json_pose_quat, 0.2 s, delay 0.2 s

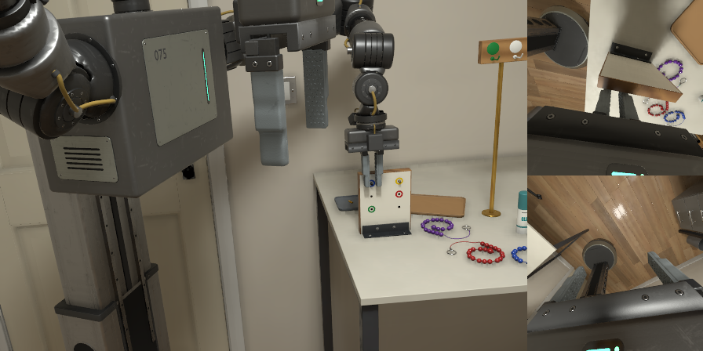R 454 -358 427, 0 0 -100, 0 -100 0, 110. L 396 321 136, 3 -8 -100, 92 39 0, 15. Base. Camera 593 -773 536, -37 87 -32, 93 36 -8
{"right": {"position": [0.454, -0.358, 0.427], "rotation": [0.000, -1.000, 0.000, 0.000], "gripper": 0.110}, "left": {"position": [0.396, 0.321, 0.136], "rotation": [0.037, 0.553, 0.832, -0.026], "gripper": 0.015}, "base": [0.000, 0.000, 0.000]}

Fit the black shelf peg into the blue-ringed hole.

{"left": {"position": [0.409, 0.289, 0.141], "rotation": [0.009, 0.550, 0.835, -0.004]}, "base": [0.000, 0.000, 0.001]}
